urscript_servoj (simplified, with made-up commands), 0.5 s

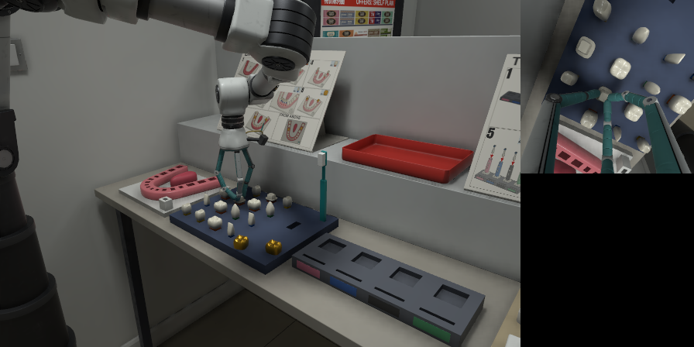R joints 59 61 -86 93 -107 68 58, 455 -317 24, 0 0 -100, -91 41 0, 10, tips 0 -21 200, 6 4 198, -5 4 198. Torso joints 500. Base. Camera -445 -721 466, 88 32 -36, 33 -94 -3
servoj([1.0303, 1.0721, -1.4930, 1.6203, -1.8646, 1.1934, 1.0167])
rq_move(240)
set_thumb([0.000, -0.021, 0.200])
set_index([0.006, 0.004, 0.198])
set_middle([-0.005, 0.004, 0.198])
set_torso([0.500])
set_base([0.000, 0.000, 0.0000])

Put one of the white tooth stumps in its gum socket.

servoj([1.0747, 1.0979, -1.4654, 1.6872, -1.8556, 1.2697, 1.1152])
rq_move(255)
set_thumb([0.000, -0.015, 0.198])
set_index([0.002, 0.000, 0.196])
set_middle([-0.001, -0.002, 0.195])
